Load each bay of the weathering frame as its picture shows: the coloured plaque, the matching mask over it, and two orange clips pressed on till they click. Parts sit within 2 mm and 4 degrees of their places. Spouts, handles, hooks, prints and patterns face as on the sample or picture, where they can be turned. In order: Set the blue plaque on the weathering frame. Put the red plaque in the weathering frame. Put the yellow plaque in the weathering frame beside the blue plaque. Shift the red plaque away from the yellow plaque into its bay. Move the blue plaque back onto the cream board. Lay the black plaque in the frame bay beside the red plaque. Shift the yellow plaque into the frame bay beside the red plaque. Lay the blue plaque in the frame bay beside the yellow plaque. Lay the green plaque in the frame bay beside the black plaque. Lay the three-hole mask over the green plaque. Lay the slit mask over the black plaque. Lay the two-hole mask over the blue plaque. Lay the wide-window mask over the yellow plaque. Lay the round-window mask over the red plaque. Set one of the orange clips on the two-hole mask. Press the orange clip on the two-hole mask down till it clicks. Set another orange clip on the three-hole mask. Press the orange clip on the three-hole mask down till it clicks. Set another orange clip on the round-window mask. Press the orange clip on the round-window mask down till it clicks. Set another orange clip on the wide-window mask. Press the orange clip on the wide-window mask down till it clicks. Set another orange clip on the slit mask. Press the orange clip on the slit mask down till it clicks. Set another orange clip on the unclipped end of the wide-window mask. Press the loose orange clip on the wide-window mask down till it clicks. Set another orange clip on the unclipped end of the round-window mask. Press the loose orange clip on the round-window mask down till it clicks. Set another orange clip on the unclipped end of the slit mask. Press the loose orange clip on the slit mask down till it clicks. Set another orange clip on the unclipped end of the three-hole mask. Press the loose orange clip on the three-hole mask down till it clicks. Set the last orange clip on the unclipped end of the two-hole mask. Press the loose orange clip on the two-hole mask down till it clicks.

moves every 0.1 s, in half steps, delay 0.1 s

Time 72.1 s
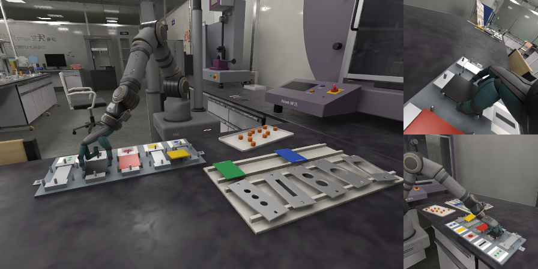C521 R425575385512594468407499463035t512508604i514572605m506538552e455482472

hold
hold
hold
hold
Rt501515499i500486499
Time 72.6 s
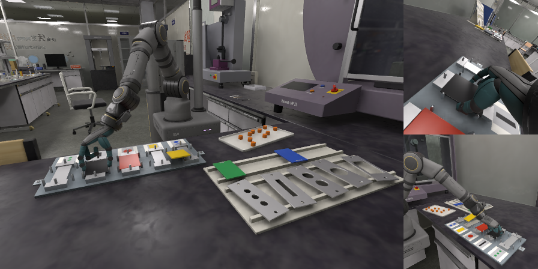C521 R424575385512594468407499463035t512508604i514572605m506538552e455482472

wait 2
R498498499500502500500
R498494499
R498496499
R498500500
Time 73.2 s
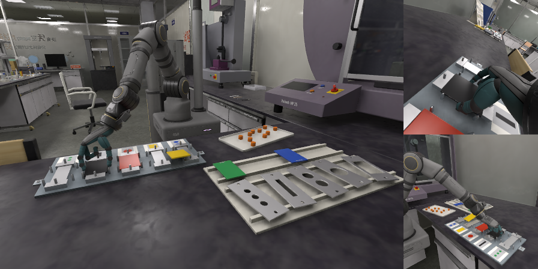C521 R424575385512594468407499463035t513507604i513572605m506538552e455482472

R500502500
R500504500
R500504500
hold
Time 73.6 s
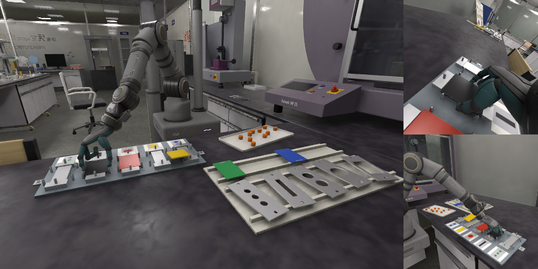C521 R424575385512594467407499464035t513507605i513572605m506538552e455482472

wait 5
Rt500507500i500493500
Rt499500500i500499500
Rt500499500i500501500
Rt500499500i500502500
Rt500498500i500502500
Rt500497500i500503500
R500500498t500493500i500505500m500499504
Rt500495500m500498506
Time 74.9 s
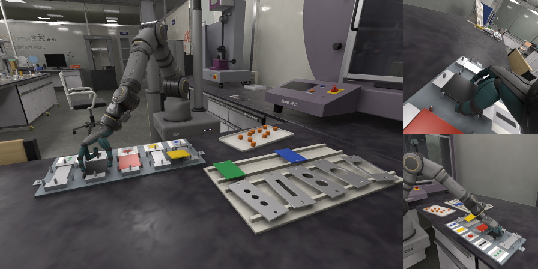C521 R424575386512594468407499464040t513504605i513575605m506538552e455482471

Rm500499507
Rm500500505
R502486501m500500504
R507462502
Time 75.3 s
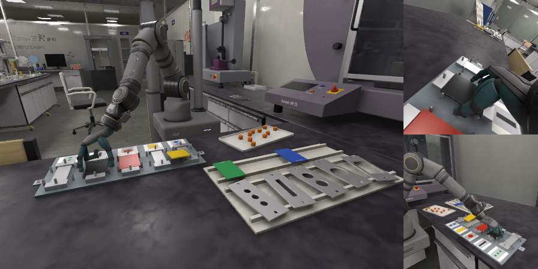C521 R424575385512594467407499464046t513499605i513579605m506536559e455482471

R531444509498502499500
R566442517493502498500m500500501
R599452528489500497500
R623468534488500495500
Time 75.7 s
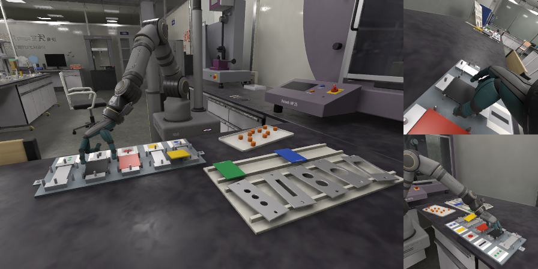C521 R428569386512593466407499464046t513499605i513579605m506536562e457479476

R633482538488500495500
R636490537488502495500
R637494539486502495500
R637494539486502495500
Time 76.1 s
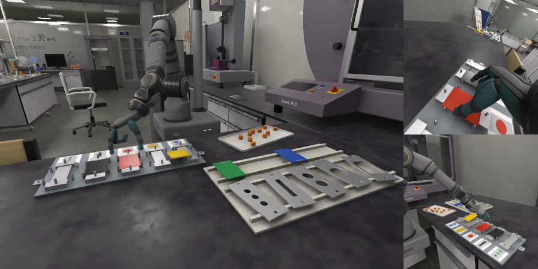C521 R448564392515590460407499465046t513499605i513579605m506536562e465474483

R635496537486500493500
R630498536488500493500
R613504532490500494500
R589514526493500496500
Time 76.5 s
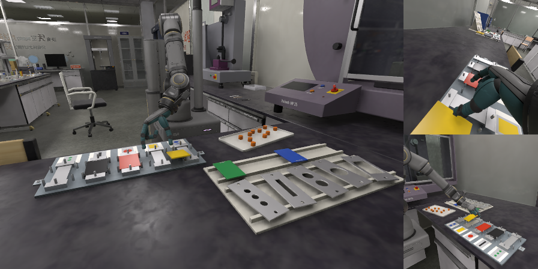C521 R469564398517587453406499465046t513499605i513579605m506536562e470473488

R560520516
R531522509
R515518503
hold
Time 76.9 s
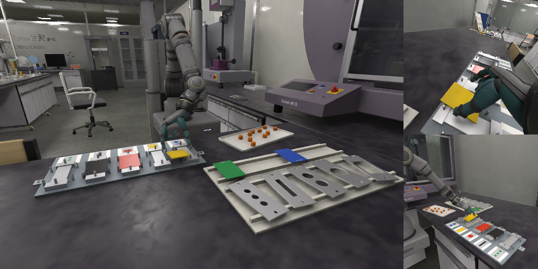C521 R481566401518585450406500465046t513499605i513579605m506536562e473473486

hold
hold
hold
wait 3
R498512499500500498500
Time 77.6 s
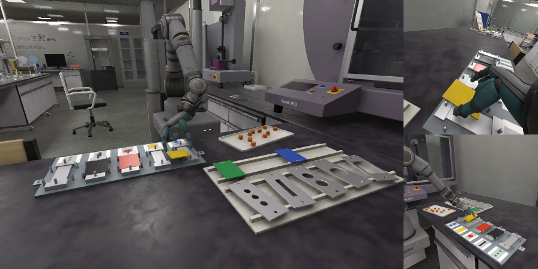C521 R482567401519585450406500465046t513499605i513579605m506536562e473473485

R495524497501500498500
R495532497
R497530497501500498500
R498520499
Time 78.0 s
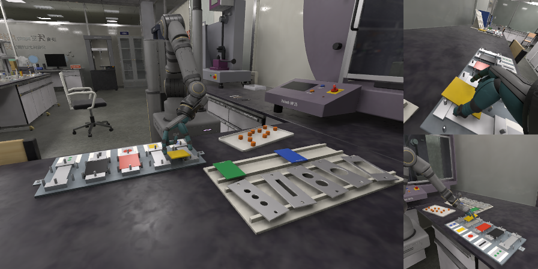C521 R481571401519585450406501465046t513499605i513579605m506536562e473474483

hold
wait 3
R500500500
Rt500502500i500497500
Rt500505500i500495500
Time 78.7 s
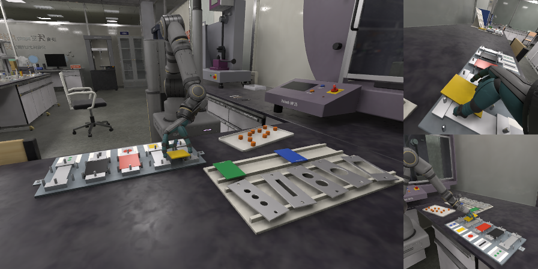C521 R481573401520585450406502465046t513499605i513579605m506536562e473475481

Ri500495500
Rt500504500i500495500
Rt500504500i500494500
Rt500504500
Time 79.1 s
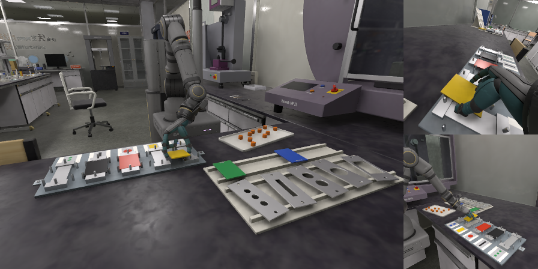C521 R481573401520585450406502465038t513504605i513573605m506536562e473475481

Rt500499500i500499500
Rt500505500i500494500m500500499
Rt501511500i501489500m500500498
Rt501515499i501486499m500500497
R498496499m500500497
R487480499505500503500t501515499i501486498m500500497
R475462498512498505500m500500497
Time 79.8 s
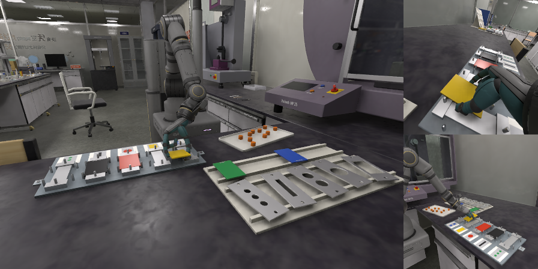C521 R481573401520585451406502465035t513506604i513571605m506536559e473475481

R451458500519498510500
R434462499526496512500i501486499m500500497
R432476500526496512500
R443490501523496509500
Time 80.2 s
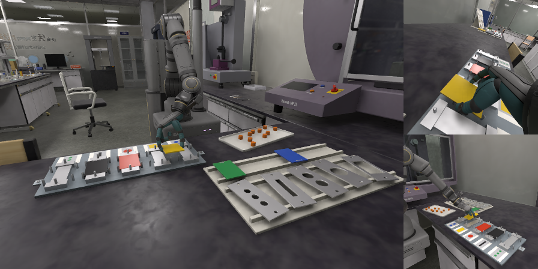C521 R475567401516589458407500465035t513506604i513570605m506536556e471473486

R459502500516498506500m500501498
R471512501
R484518500505500503500
R492518500
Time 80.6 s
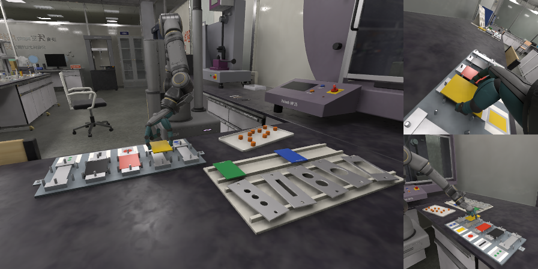C521 R467567402513594467407500463035t513506604i513571605m506537554e470473487

R496514499
hold
hold
hold
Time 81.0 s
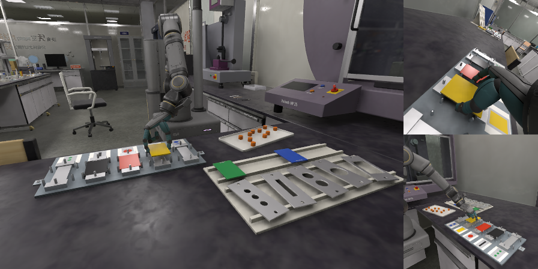C521 R466569402512594468407500463035t513506604i513571605m506537553e470474485

hold
R498508499500500498500
R498514499501500496500
R496522499
R498522499
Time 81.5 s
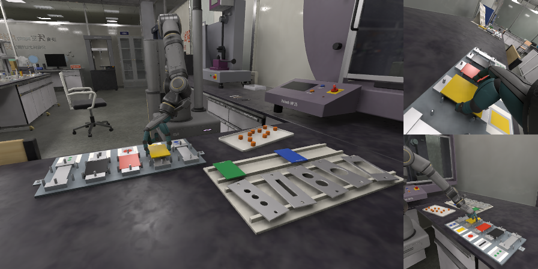C521 R466571402514594468407501463035t513506604i513571605m506537553e469474484

R498522499
R500518498
R500514498
R500510500
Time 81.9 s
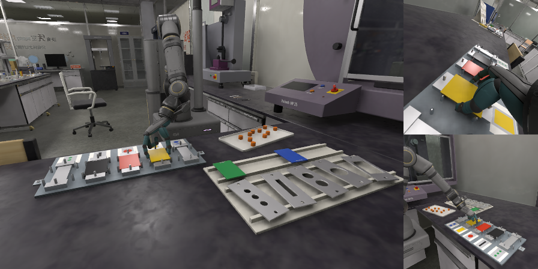C521 R465574401514594469407502463035t513506604i513571605m506537553e469475482

R500506500
hold
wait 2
Rt500507500i501492500
Rt499500500i500499500
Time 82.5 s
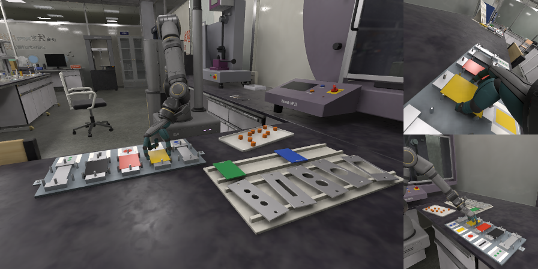C521 R466575401514594469407502463036t513506604i513571605m506537553e469475481

Rt500499500i500501500
Rt500498500i500502500
Rt500498500i500502500
Rt500497500i500503500
Rt500494500i500507500m500499503
Rt500496500m500499506
Ri500504500m500499506
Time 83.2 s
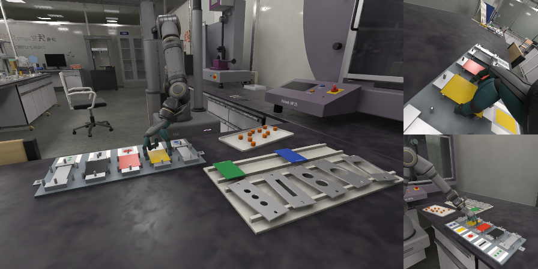C521 R466575401514594469407502463043t513501604i513576605m506537554e469475481

Rm500500505
R502488500m500500504
R508464500
R533446498498498500500
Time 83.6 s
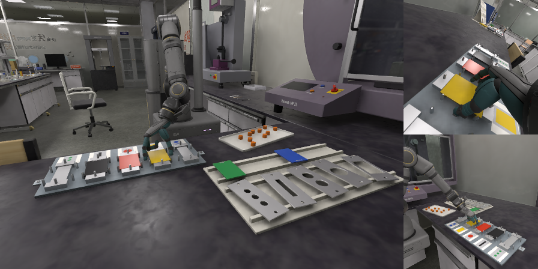C521 R466575401514594469407502463047t513499604i513580605m506536561e469475481

R569446498
R606458497
R629474498500498500500
R640488499502496500500
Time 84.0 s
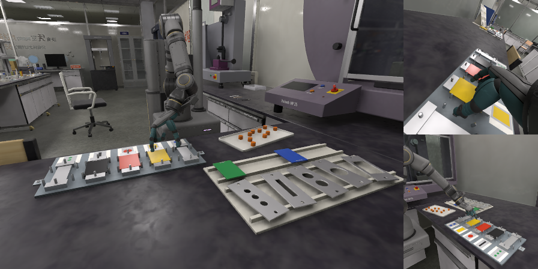C521 R474567401514594468407501463047t513499604i513580605m506536562e471473485

R642494499
R642498501
R642498499500498500500
R644500500500496500500
